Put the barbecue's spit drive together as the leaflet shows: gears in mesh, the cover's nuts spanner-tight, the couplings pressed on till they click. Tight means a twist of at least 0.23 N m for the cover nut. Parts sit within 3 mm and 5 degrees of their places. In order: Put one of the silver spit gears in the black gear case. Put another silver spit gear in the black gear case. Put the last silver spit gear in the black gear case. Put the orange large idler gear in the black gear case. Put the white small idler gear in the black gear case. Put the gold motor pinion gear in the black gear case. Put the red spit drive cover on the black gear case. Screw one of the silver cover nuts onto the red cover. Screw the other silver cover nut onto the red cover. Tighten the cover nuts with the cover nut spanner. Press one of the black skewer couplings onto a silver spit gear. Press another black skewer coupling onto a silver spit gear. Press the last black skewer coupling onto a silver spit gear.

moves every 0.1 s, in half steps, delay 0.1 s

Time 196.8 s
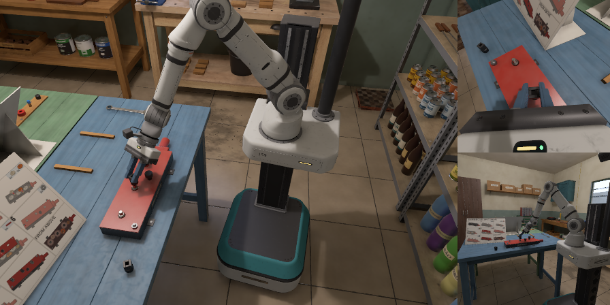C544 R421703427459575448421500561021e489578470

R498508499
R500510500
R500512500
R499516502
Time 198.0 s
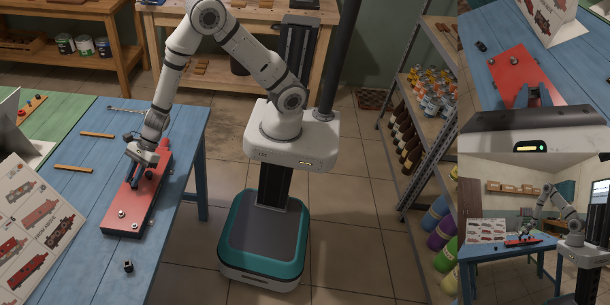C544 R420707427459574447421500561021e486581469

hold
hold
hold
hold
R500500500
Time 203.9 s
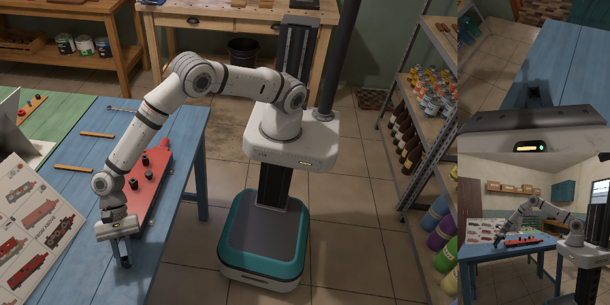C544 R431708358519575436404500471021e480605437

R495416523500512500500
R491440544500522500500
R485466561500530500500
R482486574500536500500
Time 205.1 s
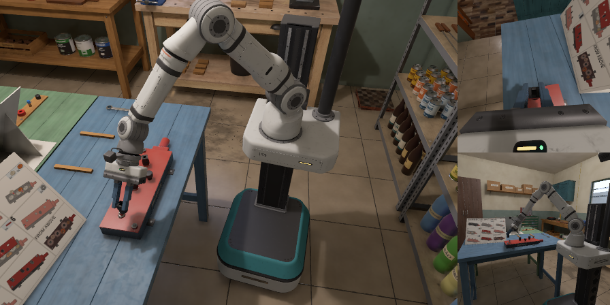C544 R422693395478575438406500534021e491579459

R486530555500528500500
R491542532503516499500
R496542514502506501500
R501528503500502500500
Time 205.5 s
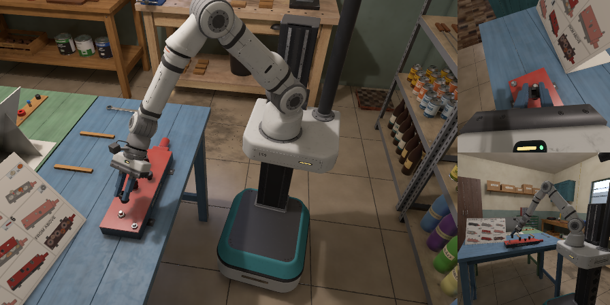C544 R420699405468575442412500548021e489581460

R502512501
hold
hold
R499500497
R497500493
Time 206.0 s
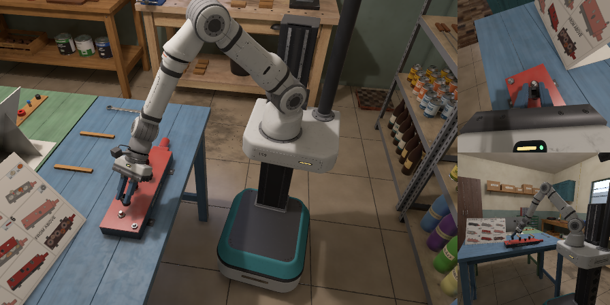C544 R420702405468575442413500549021e488582460

R494500491
R495500490
R495500490
R495500490
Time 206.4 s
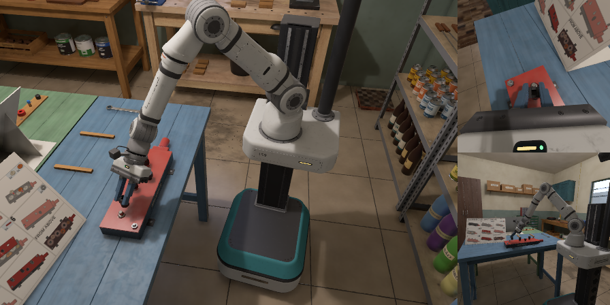C544 R419702403468575442413500548021e488583459

R494500491
R494502491
R495502490
R495500490
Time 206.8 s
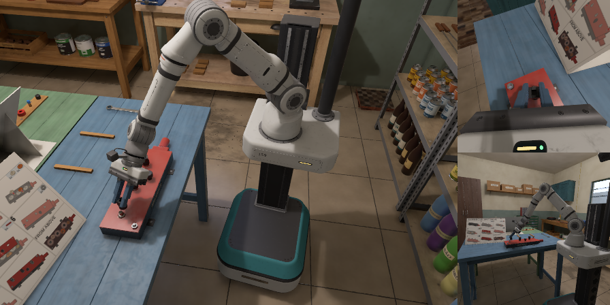C544 R418702401468575442413500548021e487584458

R494498491
R494500491
R496502491
R496504491
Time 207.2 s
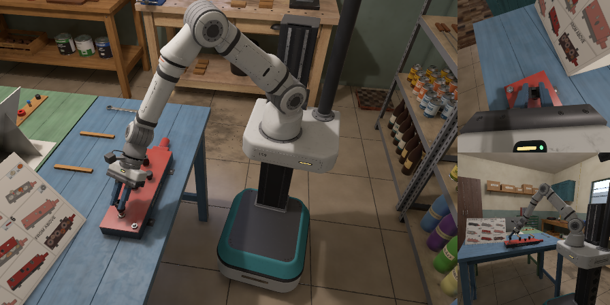C544 R416702399468575442413500549021e487584457

R497504493
R498508496
R500510500
R500510500
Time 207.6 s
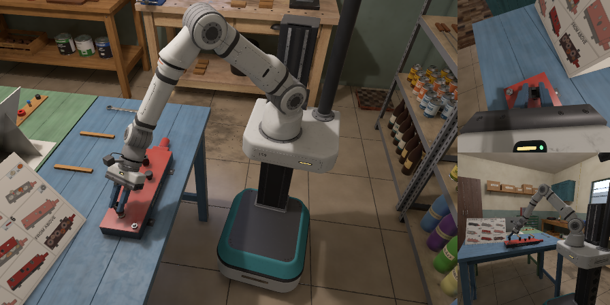C544 R416704398468575442413500548021e486586456

R499512502
R500514500
R499516502
R498518499
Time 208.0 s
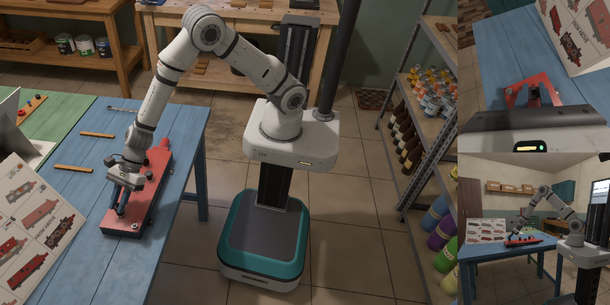C544 R416705398468575442412500548021e485586456

R499520502
R499524502
R499528502
R497530501
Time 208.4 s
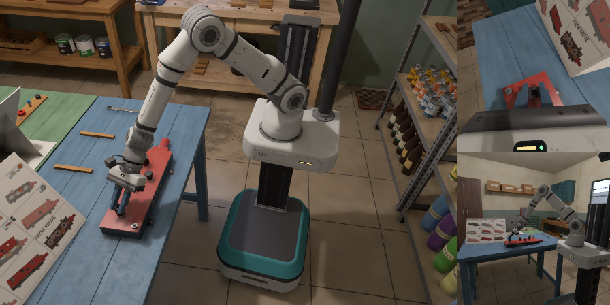C544 R416706398468574441412500548021e484587455

R498502499500500500500
R498502499503500499500
hold
hold
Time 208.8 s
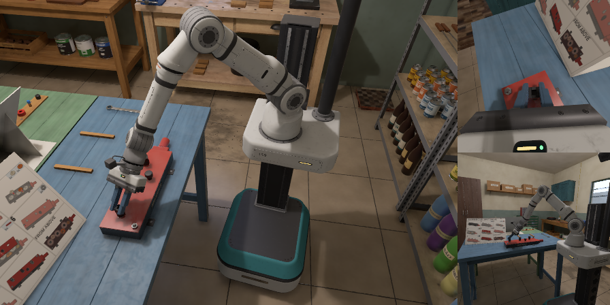C544 R416706398468575442412500548021e484587455

hold
hold
R500500500
hold
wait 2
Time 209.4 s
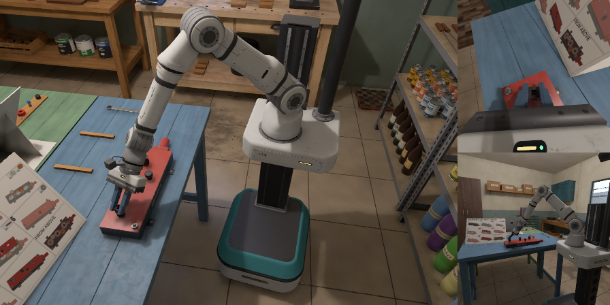C544 R416706398468575442412500548021e484587455

R500500500500500500514
hold
hold
hold
hold
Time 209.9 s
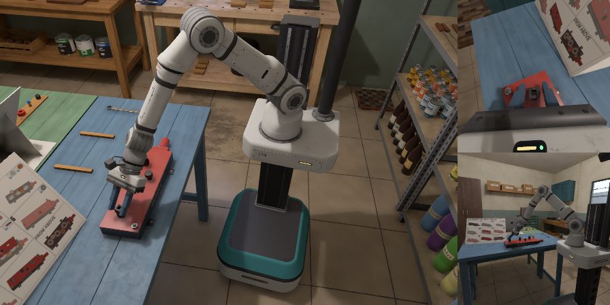C544 R416706398468575442412500548035e484587455

R500486500
R499468502
R502450504
R508440505
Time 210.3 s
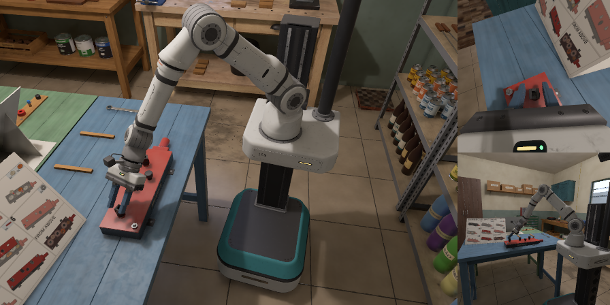C544 R416701398468575442412500548035e487584457

R517438511501500498500
R527438517
R537442524
R547448527
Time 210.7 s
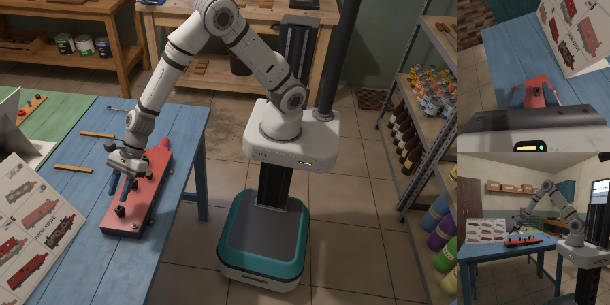C544 R421689401468575442413500548035e496575461

R548452528
R547452530
R541456526
R534466521
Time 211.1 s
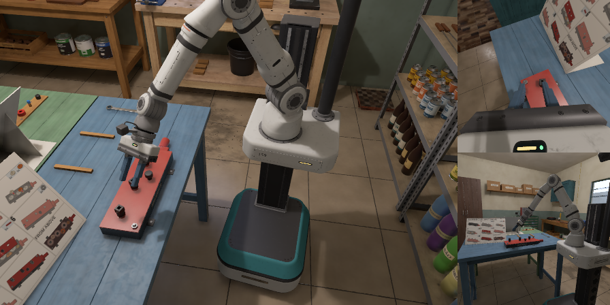C544 R430679407468575442413500549035e507567467

R520480513
hold
hold
hold
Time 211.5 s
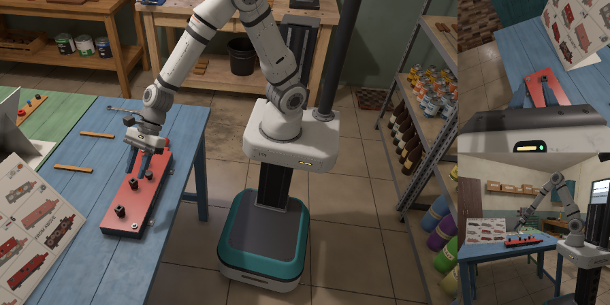C544 R433677409468575442413500548035e510565468

hold
hold
hold
hold
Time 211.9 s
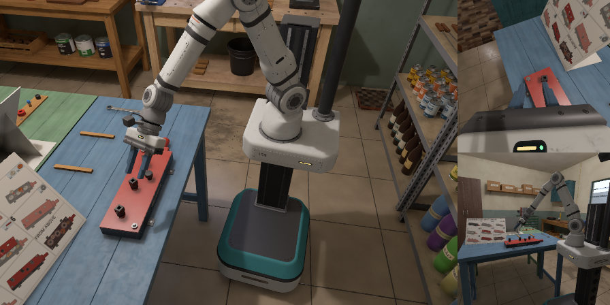C544 R433677408468575442412500548035e510565468

hold
hold
hold
hold
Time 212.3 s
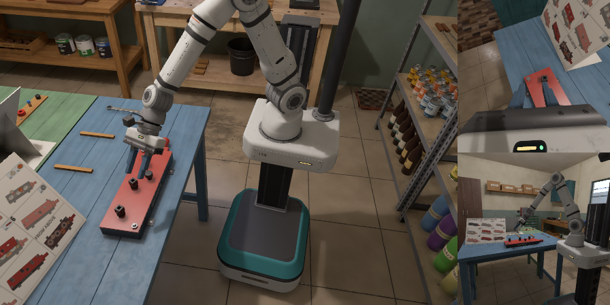C544 R433677408468575442412500548035e510565468

done
